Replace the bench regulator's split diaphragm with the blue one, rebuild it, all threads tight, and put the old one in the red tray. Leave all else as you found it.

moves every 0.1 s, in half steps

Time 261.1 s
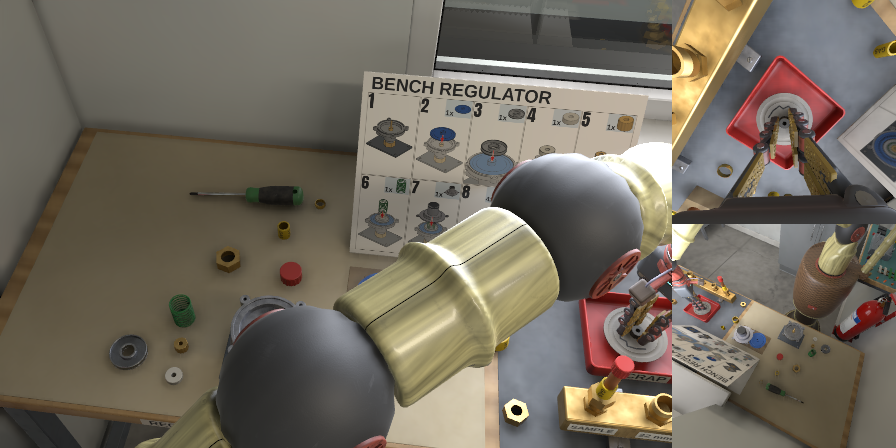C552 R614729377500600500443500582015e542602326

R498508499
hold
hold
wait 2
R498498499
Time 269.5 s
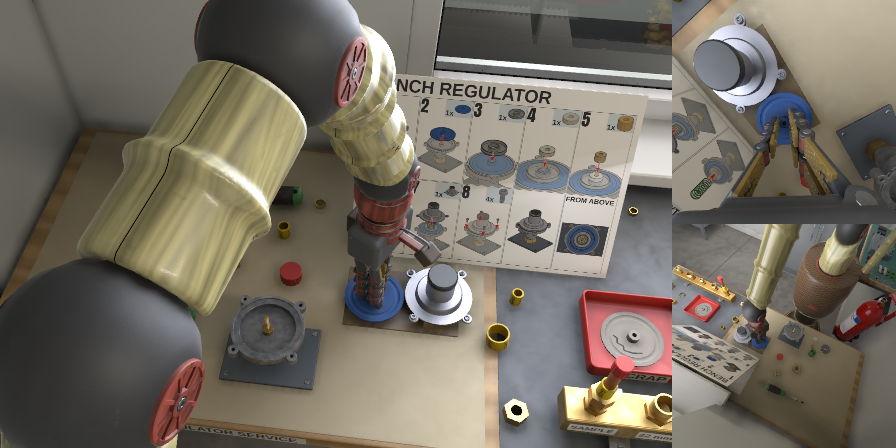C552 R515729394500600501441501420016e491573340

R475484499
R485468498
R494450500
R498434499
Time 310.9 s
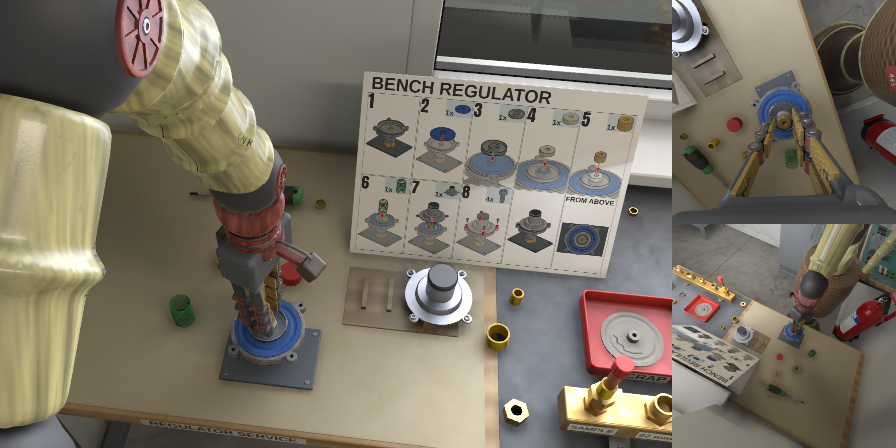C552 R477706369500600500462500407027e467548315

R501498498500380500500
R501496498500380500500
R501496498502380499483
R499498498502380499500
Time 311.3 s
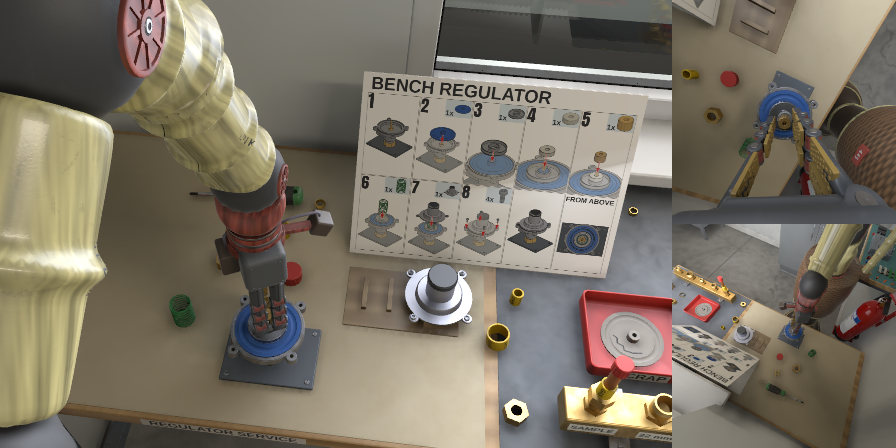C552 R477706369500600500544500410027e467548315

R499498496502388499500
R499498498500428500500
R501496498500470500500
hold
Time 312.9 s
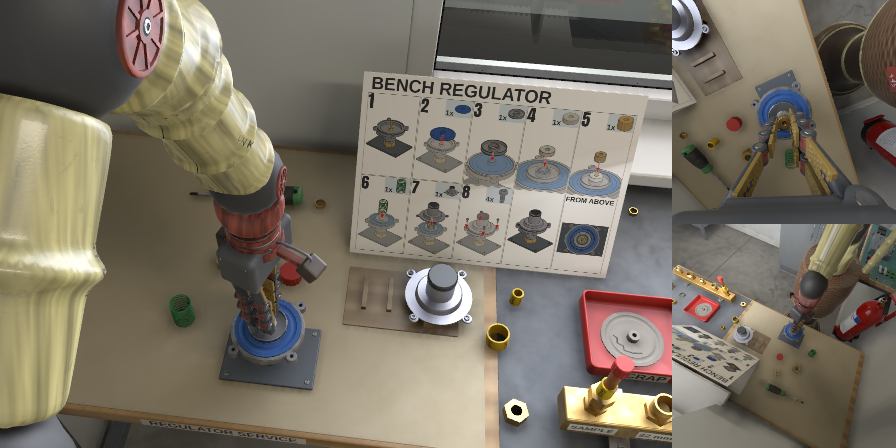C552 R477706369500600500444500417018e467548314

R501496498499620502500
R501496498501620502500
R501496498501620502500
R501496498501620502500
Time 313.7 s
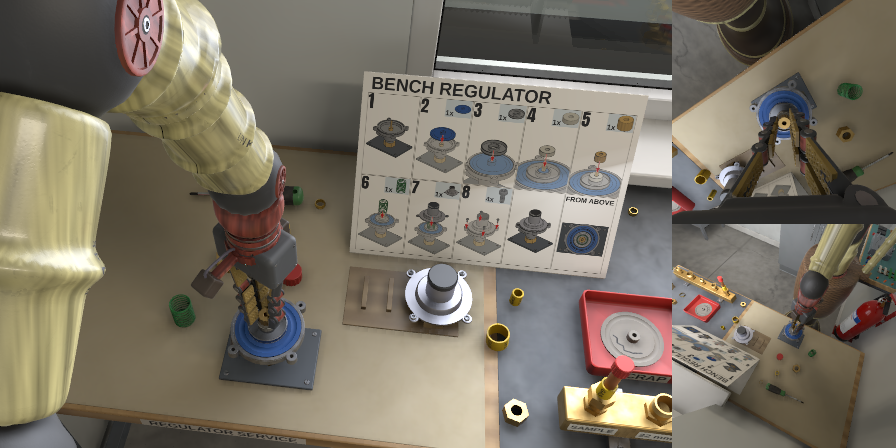C552 R477706369501600500425500566018e467548315

R501496498501620502500
R501496498501620502500
R501496498501620502500
R499496498501620502500
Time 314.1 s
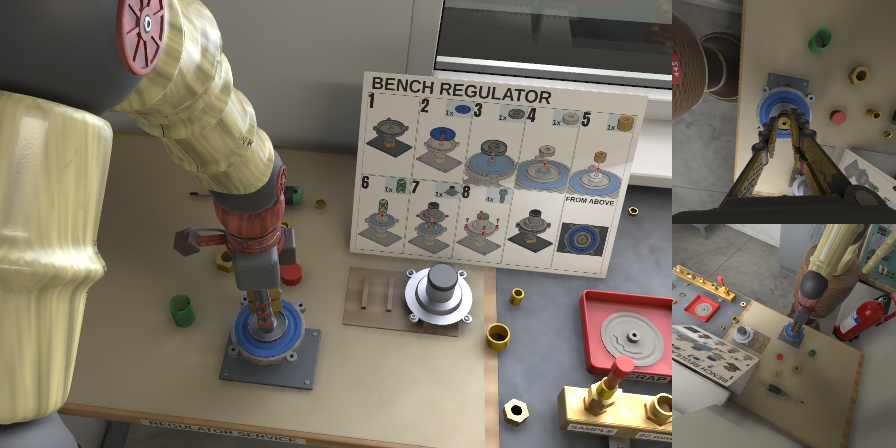C552 R477706369500600500499500600018e467548315

R499496498501620502500
R499496498501620502500
R499496498500620500500
R499496498500620500500
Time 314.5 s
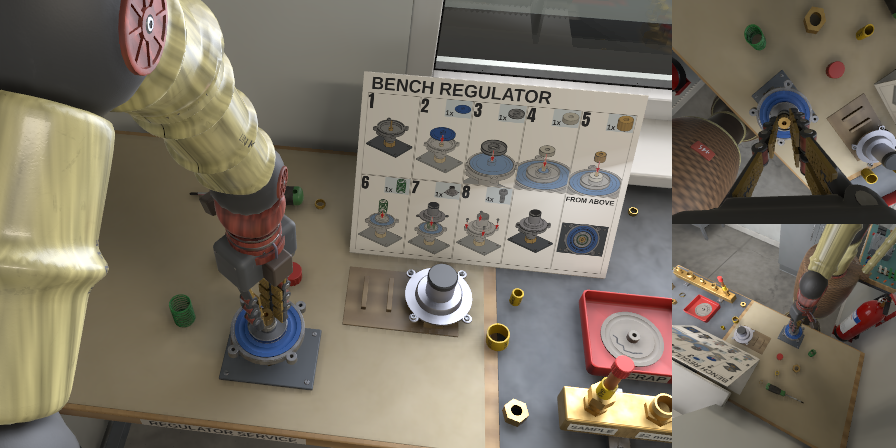C552 R477706369500600500575500566018e467548315

R499496498500612500510
R501496498501572502509
R501496498500530500500
hold
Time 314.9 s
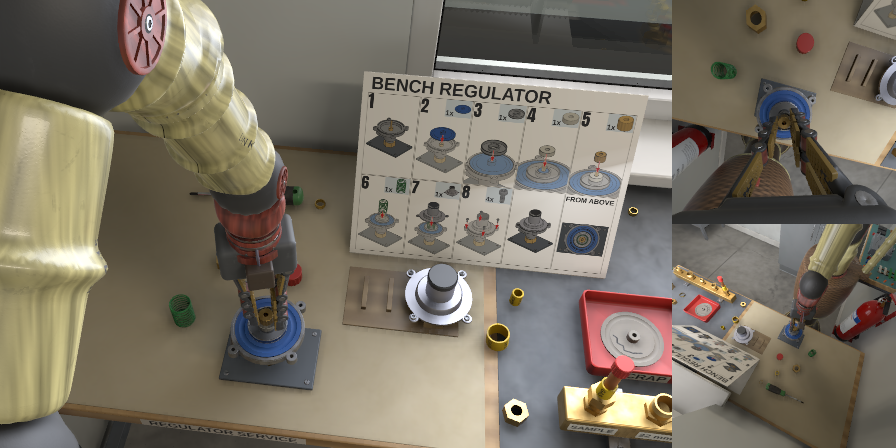C552 R477706369500600500598500519022e467548315

R499498498500500500500
hold
R501498498500492500500
R501496498500452500500
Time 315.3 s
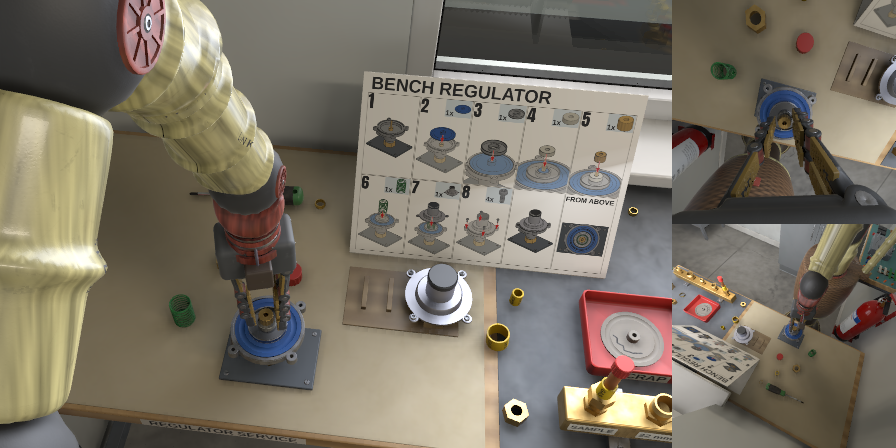C552 R477706369500600500598500520027e467548315

R501496498502408499500
R501498498502386499500
R501498498500382500500
R502498499500380500500
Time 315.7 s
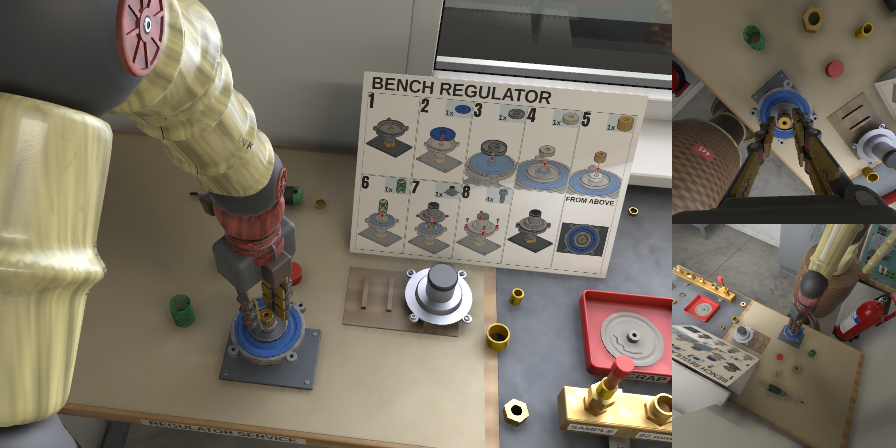C552 R477706369500600500560500580027e467548315

R502496499500380500500
R501496498499380498500
R501496498501380498500
R501498498502380499500
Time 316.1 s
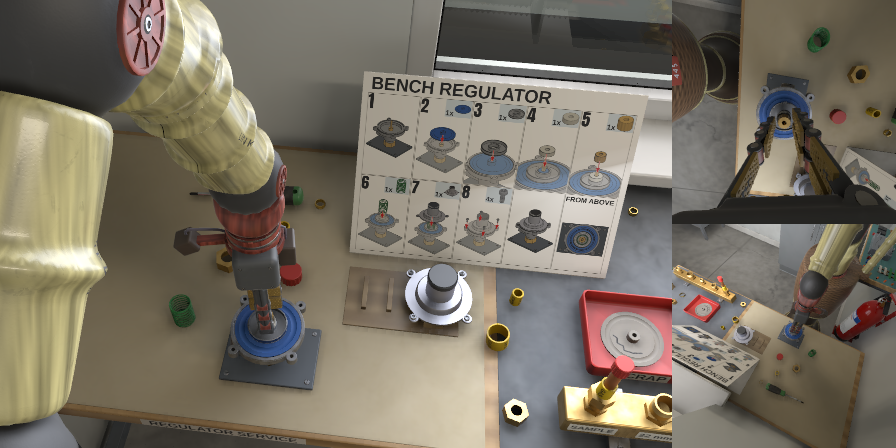C552 R477706369500600500480500598027e467548315

R501498498500380500500
R502496499500380500500
R502496499500380500500
R501498498499380498500
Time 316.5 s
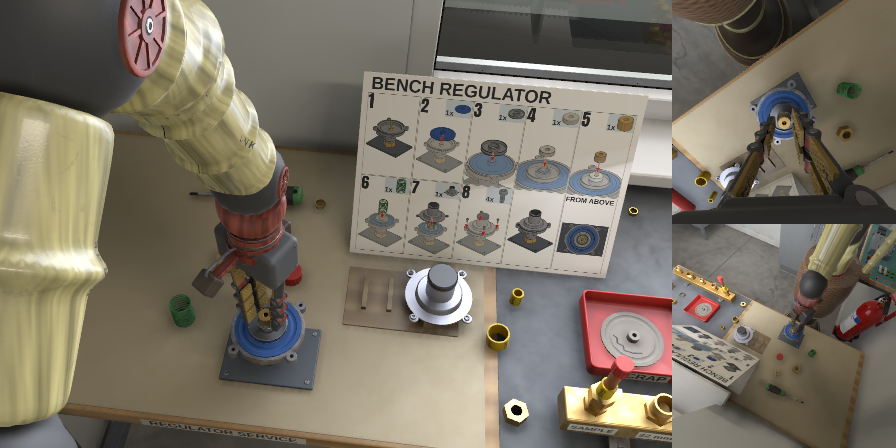C552 R477706369500600500413500549027e467548315

R501498498499380498500
R499498498502380499500
R500496500502380499500
R501498498500380500500
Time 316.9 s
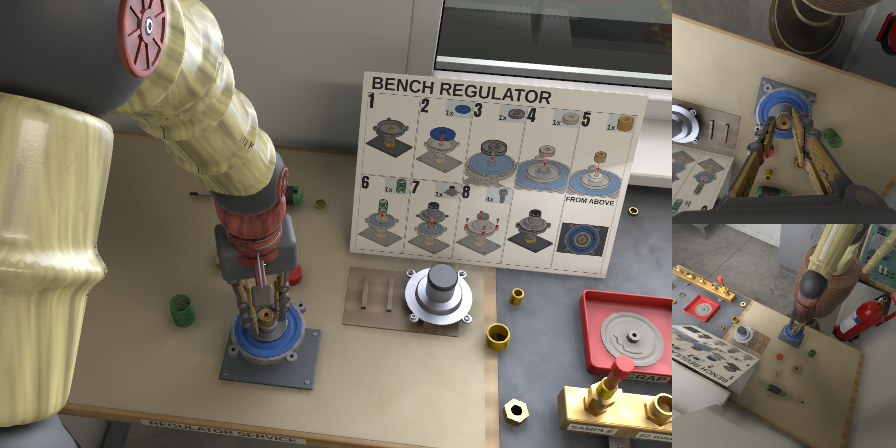C552 R477706369500600500406500467027e467548315

R502496499499380498500
R500498500500382500500
R499496498502380499500
R499498496502380499500
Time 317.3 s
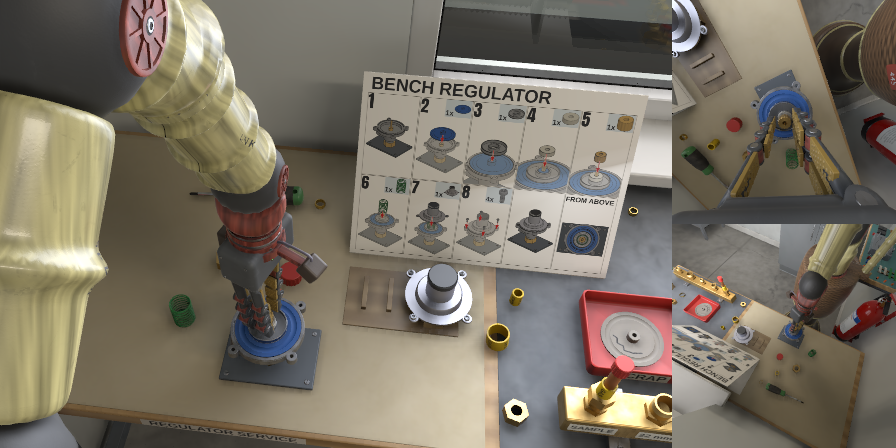C552 R477706369500600500462500408027e467548315

R501496496501380498500
R501498498499380498500
R500498500500380500483
R500498500500380500500
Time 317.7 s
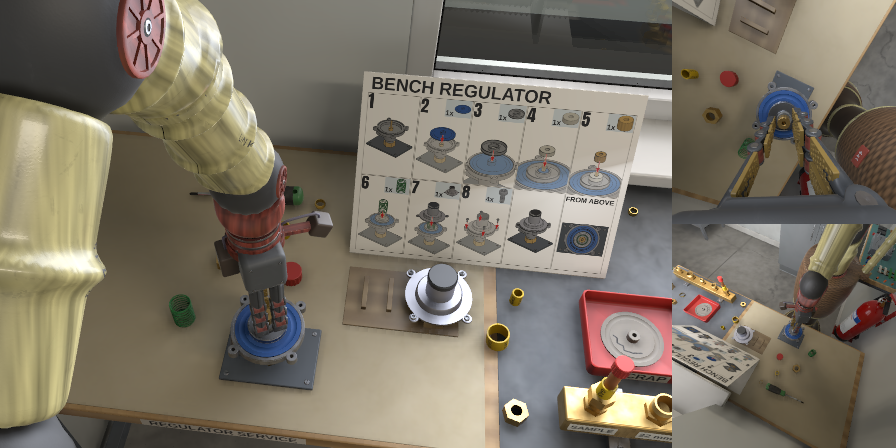C552 R477706369500600500544500410027e467548315

R499496498502388499500
R501496496502428499500
R501496496500472500500
hold
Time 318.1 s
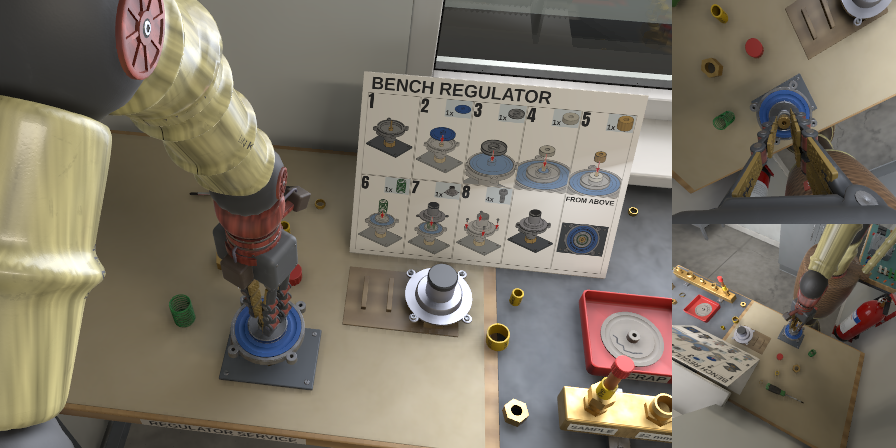C552 R477706369500600500584500445019e467548314

hold
hold
hold
R502498499500546500500
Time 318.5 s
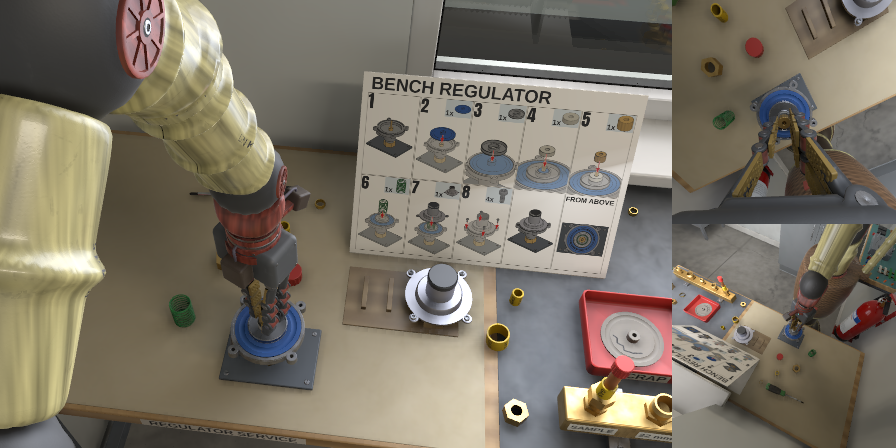C552 R477706369500600500584500445018e467548315

R502498499500594500500
R502498499500618500500
R502498499500620500500
R502498499501620502500
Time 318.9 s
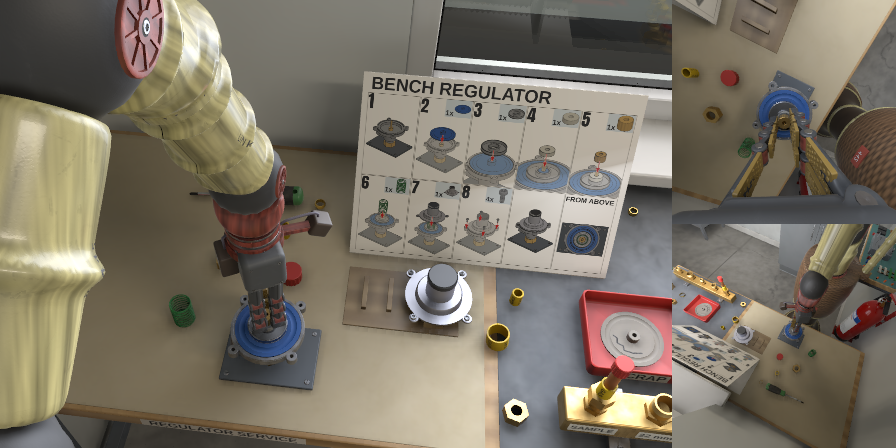C552 R477706369500600500525500403018e467548315

R501498498501620502500
R501498498501620502500
R501498498500620500500
R501498498501620502500
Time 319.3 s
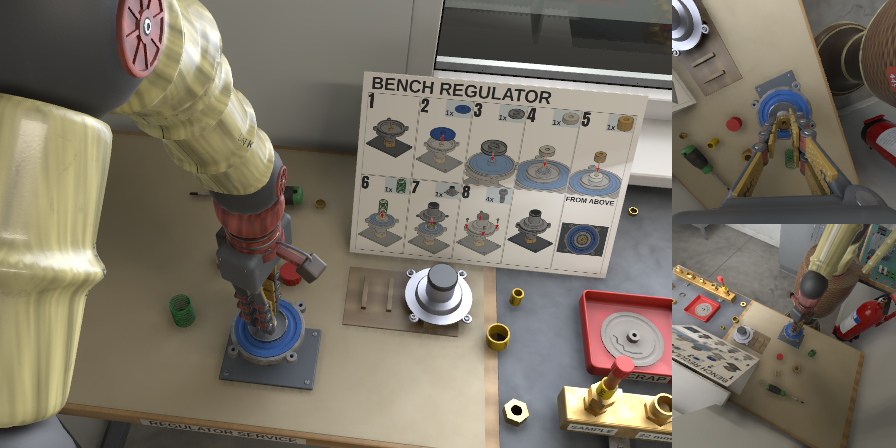C552 R477706369500600500444500417018e467548315

R501498498501620502500
R501498498501620502500
R501498498499620502500
R501498498499620502500
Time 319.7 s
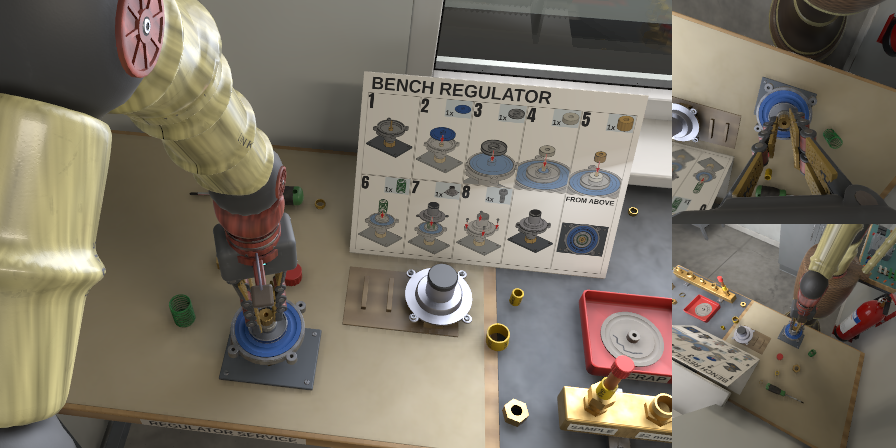C552 R477706369500600500401500487018e467548315

R501498498501620502500
R501498498501620502500
R501498498501620502500
R501498498501620502500
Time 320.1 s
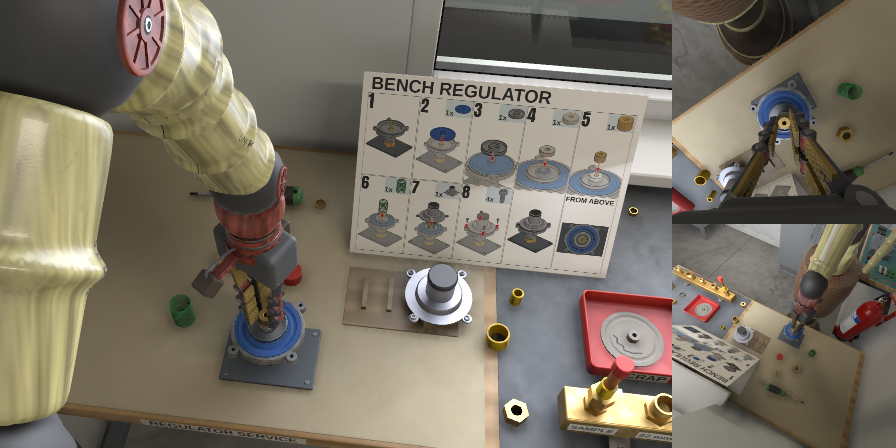C552 R477706369500600500425500566018e467548315

R501498498501620502500
R501498498501620502500
R499498498501620502500
R499498498501620502500
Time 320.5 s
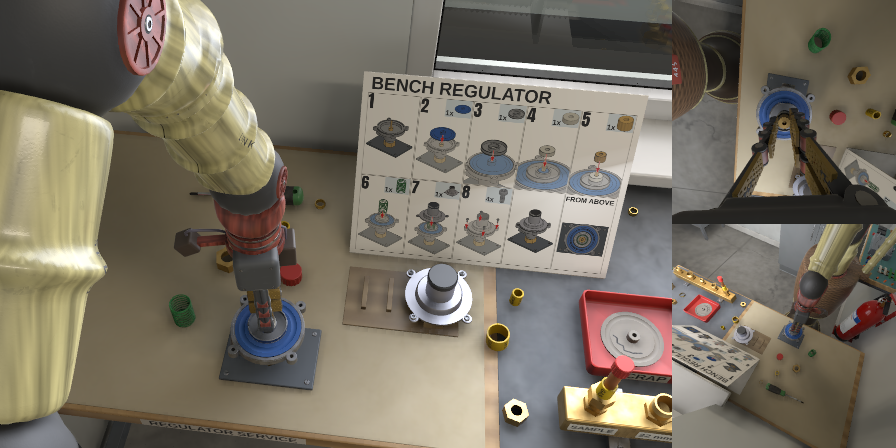C552 R477706369500600500500500600018e467548315

R499498498500620500500
R499498498500620500500
R499498498501620502500
R499498498501620502500
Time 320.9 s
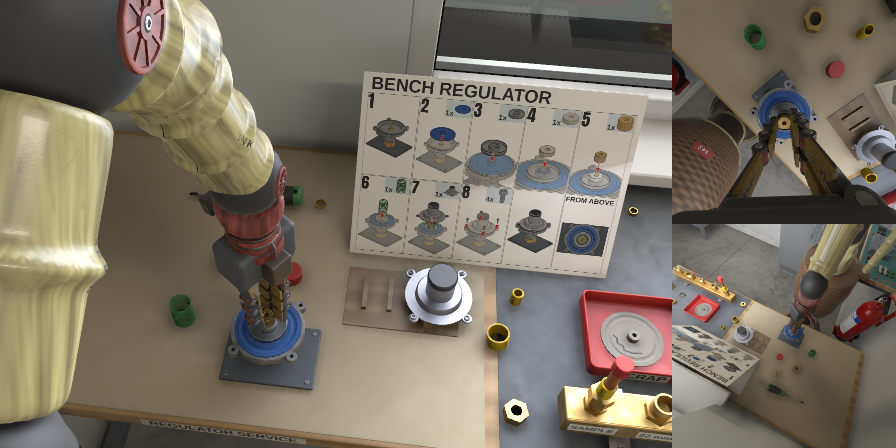C552 R477706369500600500575500566018e467548315

R501498498501612502510
R502498499500572500509
hold
R501498498500504500500
